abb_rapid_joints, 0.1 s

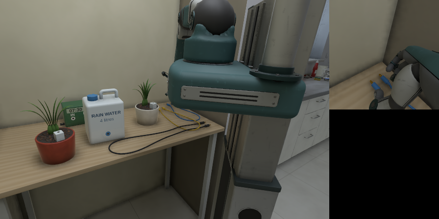R joints 77 78 69 -12 43, 257 -695 93, 46 -16 -87, -34 -94 -1, 29, tips 16 17 107, 16 77 108, 6 44 74. Torso joints 827. Base. Camera 89 574 466, 14 -92 -35, -99 -17 4
MoveAbsJ [76.8,77.9,68.8,-11.8,43.1], vmax, fine, tool0;
g_MoveTo 28.6;
Set_thumb [16.2,16.8,106.6];
Set_index [16.0,77.1,107.7];
Set_middle [6.2,43.5,74.4];
Set_torso [826.7];
Set_base [0.0,0.0,0.0];

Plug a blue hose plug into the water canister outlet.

MoveAbsJ [77.3,86.0,58.7,-10.7,43.6], vmax, fine, tool0;
Set_thumb [16.1,16.5,106.5];
Set_index [15.8,77.5,107.6];
Set_middle [6.3,43.5,74.5];
Set_base [0.3,0.0,0.0];
